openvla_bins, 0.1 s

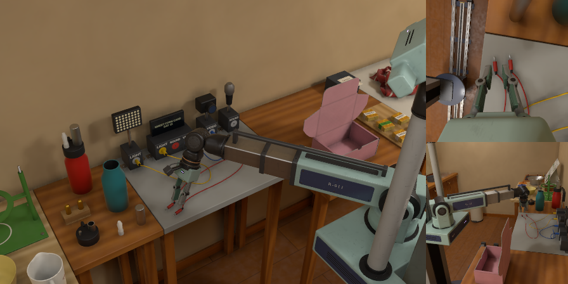R -119 195 1682, -30 89 34, -69 -45 57, 21. Base. Camera 1248, 0 -79 -61

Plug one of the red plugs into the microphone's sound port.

128 128 128 128 128 128 55 128 128 128
